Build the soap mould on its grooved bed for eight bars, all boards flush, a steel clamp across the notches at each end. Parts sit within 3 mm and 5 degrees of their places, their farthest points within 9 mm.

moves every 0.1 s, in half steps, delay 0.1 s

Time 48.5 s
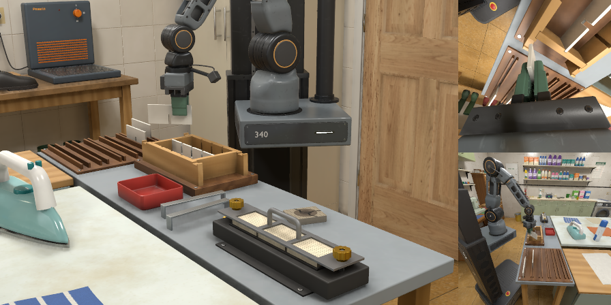C515 R467587651499600500488500401005e516474679

R547506404500412500500
R547514407499424498500
R543520412499440498500
R531524438499464498500
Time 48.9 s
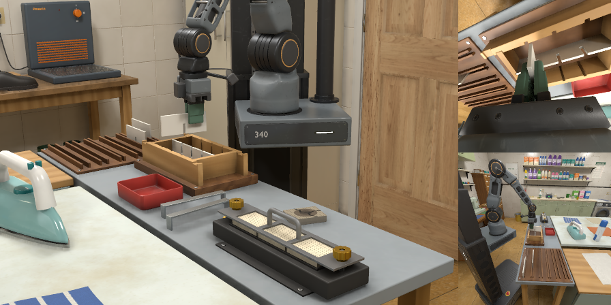C515 R478588631500600500546500411005e516475673

R518524466499484498500
R507516486
hold
R499502498
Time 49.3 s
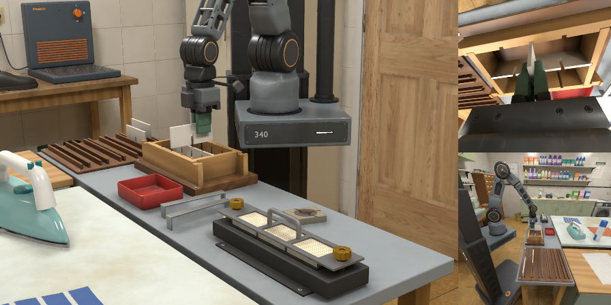C515 R481592624500600500557500418005e514477666

hold
hold
R500504500498500501500
R499508498
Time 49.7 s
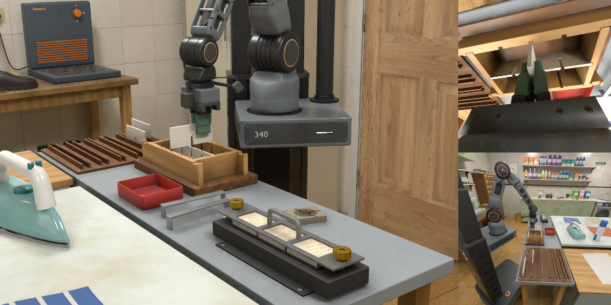C515 R481592624500600499556500417005e514477666

R499512498
R500516500
R500526500
R500532500
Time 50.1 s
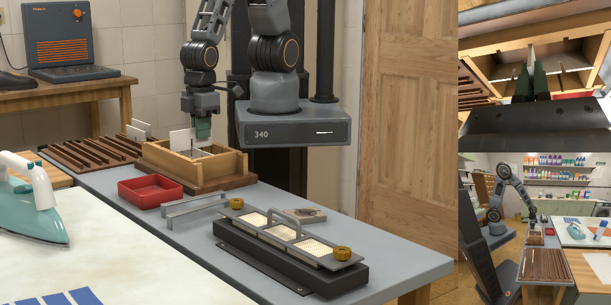C515 R481595624500600499556499417005e512478665

R500530500
R501524502
R500526500
R500532500
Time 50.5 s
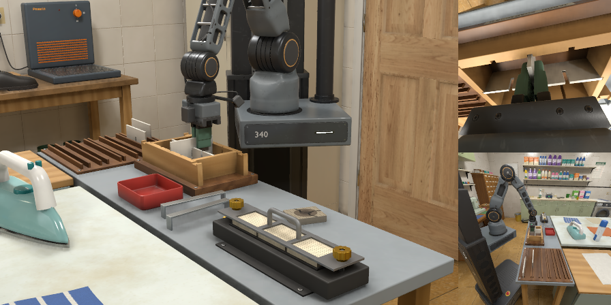C515 R481602624500600499556499417005e509480660

R499526498
R500516500
hold
hold
